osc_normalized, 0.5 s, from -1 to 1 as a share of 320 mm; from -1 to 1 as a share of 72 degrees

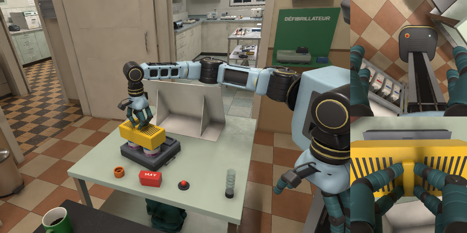R 515 -514 174, -1 -2 -100, 49 -87 2, 9, tips 19 -12 130, 19 13 130, -19 12 131, -19 -12 131. L 332 107 248, 0 0 -100, 0 -100 0, 112, tips 19 66 131, 19 -66 131, -19 -66 131, -19 66 131. Base. Camera 680 292 632, -32 -82 -47, -92 39 -5

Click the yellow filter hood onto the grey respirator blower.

[0.002, 0.000, -0.107, 0.000, 0.000, 0.000, 1.00, 0.001, -0.003, 0.003, 0.000, 0.000, 0.000, 0.000, 0.000, 0.000, 0.000, 0.000, 0.000, 0.000, 0.000, 0.000, 0.000, 0.000, 0.000, -1.00, 0.000, 0.000, 0.000, 0.000, 0.000, 0.000, 0.000, 0.000, 0.000, 0.000, 0.000, 0.000, 0.000, 0.000, 0.000]
